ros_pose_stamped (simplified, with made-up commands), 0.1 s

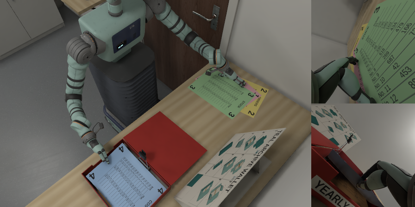R 485 -476 53, 63 -12 -77, 76 -11 64, 0, tips 12 34 105, 13 46 106, 5 36 58. L 600 300 -2, -3 34 -94, -99 -12 -1, 81, tips 13 31 89, 18 -110 90, 3 -111 91. Base. Camera 953 -542 1048, -44 36 -83, 70 71 -7
right_pose: {position: {x: 0.4854, y: -0.4763, z: 0.0533}, orientation: {x: 0.713, y: 0.614, z: 0.211, w: 0.265}}
right_gripper: {position: 0.0000}
right_thumb: {thumb_x: 0.0120, thumb_y: 0.0336, thumb_z: 0.1054}
right_index: {index_x: 0.0135, index_y: 0.0462, index_z: 0.1060}
right_middle: {middle_x: 0.0054, middle_y: 0.0364, middle_z: 0.0579}
left_pose: {position: {x: 0.6004, y: 0.3004, z: -0.0016}, orientation: {x: -0.738, y: 0.653, z: 0.124, w: 0.118}}
left_gripper: {position: 0.0806}
left_thumb: {thumb_x: 0.0126, thumb_y: 0.0312, thumb_z: 0.0890}
left_index: {index_x: 0.0175, index_y: -0.1101, index_z: 0.0900}
left_middle: {middle_x: 0.0035, middle_y: -0.1109, middle_z: 0.0908}
base: {forward: 0.0000, left: 0.0000, turn_left: 0.000}

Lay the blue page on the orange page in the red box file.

right_pose: {position: {x: 0.4863, y: -0.4769, z: 0.0537}, orientation: {x: 0.713, y: 0.614, z: 0.211, w: 0.265}}
right_thumb: {thumb_x: 0.0132, thumb_y: 0.0421, thumb_z: 0.1028}
right_index: {index_x: 0.0146, index_y: 0.0383, index_z: 0.1037}
right_middle: {middle_x: 0.0054, middle_y: 0.0364, middle_z: 0.0582}
left_pose: {position: {x: 0.6003, y: 0.3007, z: -0.0029}, orientation: {x: -0.738, y: 0.653, z: 0.124, w: 0.117}}
left_thumb: {thumb_x: 0.0147, thumb_y: 0.0311, thumb_z: 0.0894}
left_index: {index_x: 0.0185, index_y: -0.1091, index_z: 0.0900}
left_middle: {middle_x: 0.0034, middle_y: -0.1110, middle_z: 0.0911}
base: {forward: 0.0000, left: -0.0001, turn_left: 0.000}
